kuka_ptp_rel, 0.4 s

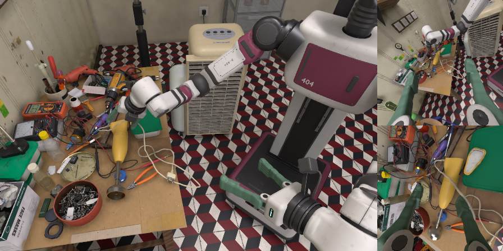R joints 25 37 90 4 -102 -45, 476 -517 164, 20 -52 -83, -62 60 -52, 72. L joints 58 9 81 91 -100 -59, 507 -38 351, -26 -91 -33, -91 34 -23, 100. Torso joints 494. Camera 797 35 813, -52 -41 -75, -62 78 0

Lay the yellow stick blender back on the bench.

R: PTP_REL {A1 3.55, A2 3.27, A3 1.88, A4 2.71, A5 -5.31, A6 -0.93}
R: GRIP(100.0)
L: PTP_REL {A1 0.03, A2 -0.02, A3 -0.07, A4 -0.04, A5 0.00, A6 -0.03}
